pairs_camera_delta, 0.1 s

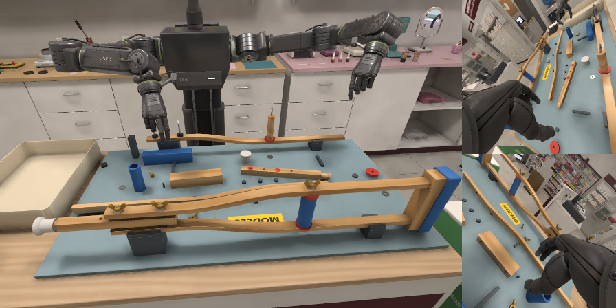R -198 -61 753, 2 83 56, 34 52 -78, 45, tips 12 10 104, 20 68 105, 5 68 105, -8 34 55, -18 33 50. L 381 -186 789, 1 83 55, 65 -42 63, 32, tips 13 -8 105, 13 -69 105, 5 -37 62, -8 -34 55, -18 -33 50. Base. Camera 551, -1 -83 -55

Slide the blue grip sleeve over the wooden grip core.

R: position x=-52 y=+43 z=-4 rotation rx=+0.1 ry=+7.5 rz=+5.4 grip=+1 thumb thumb_x=+0 thumb_y=+0 thumb_z=+0 index index_x=+0 index_y=+0 index_z=+0 middle middle_x=+0 middle_y=+0 middle_z=+0 little little_x=+0 little_y=+0 little_z=+0 | L: position x=+0 y=+0 z=+0 grip=+1 thumb thumb_x=+0 thumb_y=+0 thumb_z=+0 index index_x=+0 index_y=+1 index_z=+0 middle middle_x=+0 middle_y=+0 middle_z=+0 ring ring_x=+0 ring_y=+0 ring_z=+0 little little_x=+0 little_y=+0 little_z=+0 | base forward=+0 left=+0 turn_left=+0.0
